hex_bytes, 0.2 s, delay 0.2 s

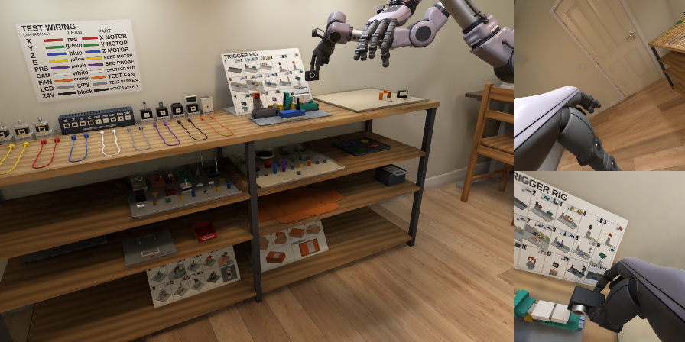R 251 205 1571, -19 98 -7, -14 5 99, 11, tips 15 29 124, 22 64 125, 5 45 63, -12 43 56, -28 40 51. L 293 96 912, -16 97 -20, 75 25 61, 96, tips 15 12 123, 26 -105 124, 5 -106 125, -16 -106 122, -40 -102 103. Base. Camera 1236, -2 39 92, 100 5 0

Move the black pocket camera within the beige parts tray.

8007FF807800800800FFF800800800800800800800800800800800800800800800800800800800800800000800800800800800800800800800800800800800800800800800800
